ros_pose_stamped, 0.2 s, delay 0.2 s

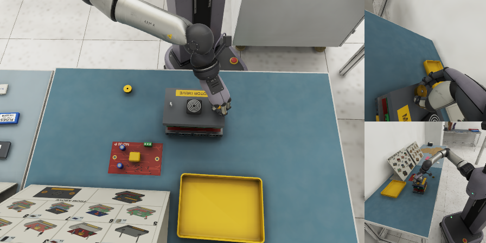R 482 -267 123, -2 0 -100, 100 0 -2, 20, tips 12 23 104, 20 56 106, 5 55 105, -8 36 47. Base. Camera 717 -472 775, -34 13 -93, 47 88 -5
pose: {position: {x: 0.4815, y: -0.2667, z: 0.1227}, orientation: {x: -0.707, y: -0.707, z: 0.005, w: 0.006}}
gripper: {position: 0.0197}
thumb: {thumb_x: 0.0122, thumb_y: 0.0232, thumb_z: 0.1042}
index: {index_x: 0.0199, index_y: 0.0557, index_z: 0.1056}
middle: {middle_x: 0.0050, middle_y: 0.0553, middle_z: 0.1050}
ring: {ring_x: -0.0084, ring_y: 0.0358, ring_z: 0.0472}
base: {forward: 0.0000, left: 0.0000, turn_left: 0.000}

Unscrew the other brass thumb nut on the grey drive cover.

pose: {position: {x: 0.4821, y: -0.2662, z: 0.1229}, orientation: {x: -0.314, y: -0.949, z: 0.003, w: 0.002}}
gripper: {position: 0.0047}
thumb: {thumb_x: 0.0142, thumb_y: 0.0383, thumb_z: 0.0998}
index: {index_x: 0.0189, index_y: 0.0463, index_z: 0.1035}
middle: {middle_x: 0.0051, middle_y: 0.0499, middle_z: 0.1032}
ring: {ring_x: -0.0083, ring_y: 0.0352, ring_z: 0.0474}
base: {forward: -0.0001, left: 0.0001, turn_left: 0.000}
